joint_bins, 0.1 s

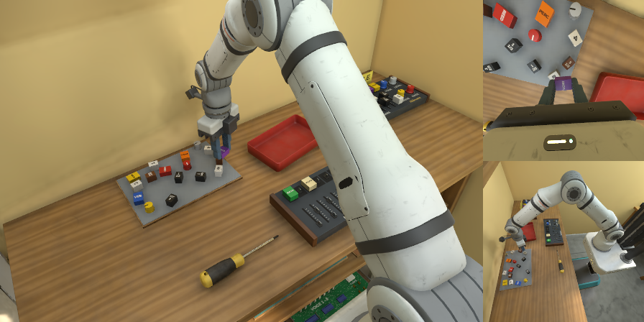R joints 7 48 86 0 46 -28, 673 -73 927, 1 0 -100, 36 -93 0, 31. Torso joints 567. Base. Camera 3 267 1541, 65 -38 -66, -55 -83 -6

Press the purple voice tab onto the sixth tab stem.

135 123 139 127 123 155 1 128 128 128 128
